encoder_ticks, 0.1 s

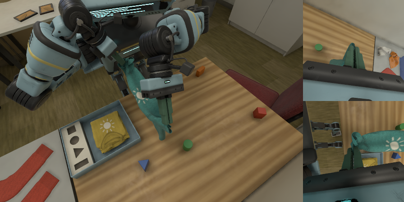R joints 142 45 -52 117 128 -102 -8, 360 -149 1077, 1 38 -92, 99 11 5, 4. L joints 151 -7 -84 58 77 -72 -105, 656 -140 1071, 66 -28 -70, -4 -94 34, 3. Torso joints 255. Base. Camera 813 -259 1456, -51 24 -83, 52 85 -6
3665,2557,1452,3376,3508,883,1953,4,3763,1968,1088,2707,2924,1226,854,3,255,0,0,2048

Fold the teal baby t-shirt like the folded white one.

3665,2557,1452,3376,3508,883,1953,7,3763,1968,1088,2707,2924,1227,853,0,255,0,0,2048
